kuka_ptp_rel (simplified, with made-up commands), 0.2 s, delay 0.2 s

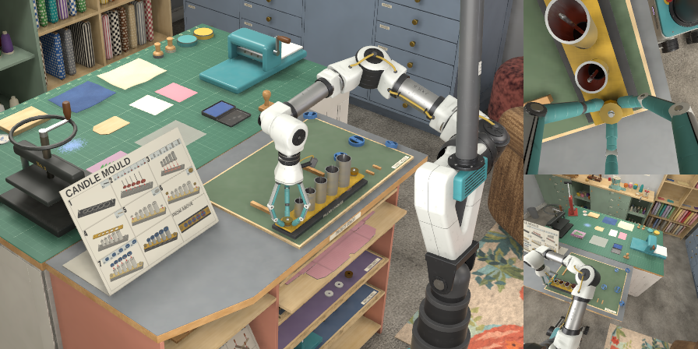R joints 116 1 -104 88 -70 78 130, 439 169 908, 0 0 -100, -67 74 0, 22, tips 0 -16 198, 16 7 199, -15 10 199. Torso joints 259. Base. Camera -684 1620 2275, 54 -64 -55, -76 -65 1

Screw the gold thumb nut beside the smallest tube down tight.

GRIP(18.2)
SET_index({index_x -0.4, index_y 1.5, index_z 0.0})
